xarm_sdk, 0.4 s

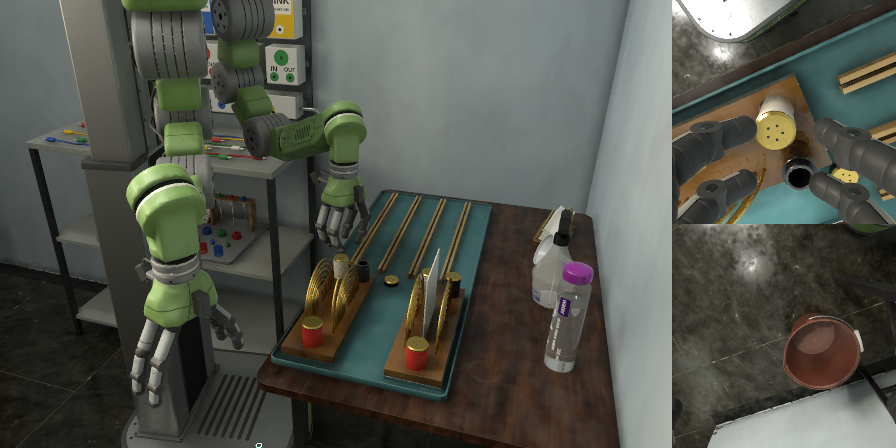R 202 -536 155, 0 0 -100, 48 88 0, 126, tips 18 -74 147, 18 74 147, -18 74 147, -18 -74 147. L 352 -64 114, 0 0 -100, 57 82 0, 32, tips 19 24 146, 18 -24 146, -18 -24 147, -18 24 146. Base. Camera 511 -1138 698, -14 88 -45, 99 16 -1
right.set_servo_cartesian([202.2, -535.9, 155.0, 180.0, -0.1, 151.2])
right.set_gripper_position(850)
right.move_thumb(18.4, -73.8, 146.7)
right.move_index(18.4, 73.7, 146.7)
right.move_middle(-18.4, 73.7, 146.7)
right.move_ring(-18.4, -73.7, 146.7)
left.set_servo_cartesian([351.6, -63.8, 114.3, -179.8, -0.1, 144.9])
left.set_gripper_position(215)
left.move_thumb(18.6, 24.1, 146.4)
left.move_index(18.4, -23.8, 146.4)
left.move_middle(-18.4, -24.5, 146.5)
left.move_ring(-18.4, 24.1, 146.2)
base.move(0.0, 0.0, 0.0)

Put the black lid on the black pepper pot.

right.set_servo_cartesian([202.1, -535.8, 154.8, 180.0, -0.1, 151.2])
right.move_index(18.4, 73.6, 146.7)
right.move_middle(-18.4, 73.6, 146.7)
left.set_servo_cartesian([372.2, -60.9, 113.7, -179.9, 0.2, 127.5])
left.set_gripper_position(212)
left.move_thumb(18.6, 23.8, 146.5)
left.move_index(18.4, -23.4, 146.4)
left.move_ring(-18.4, 24.3, 146.2)
